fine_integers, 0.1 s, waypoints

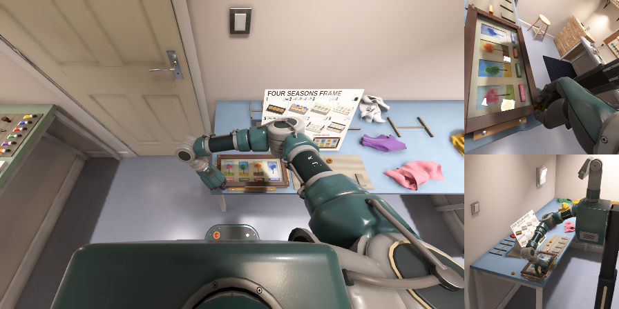R 330 62 835, 0 1 -100, -63 -78 -1, 15, tips 15 33 123, 24 61 125, 6 65 125, -10 43 56, -22 42 51. Base. Head 0 62. Camera 119 -1 1494, 47 0 -88, 0 -100 0
33041,6231,83541,-29529,10485,32,1485,1486,3272,12327,2354,6056,12458,595,6460,12506,-992,4326,5589,-2194,4180,5071,0,0,0,6,10812

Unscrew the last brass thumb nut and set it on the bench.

32913,6239,83489,-29501,10693,-21,0,1480,5441,11524,2234,5354,12234,579,5189,12015,-1014,4313,5571,-2150,4162,5095,-12,34,2,-62,10791
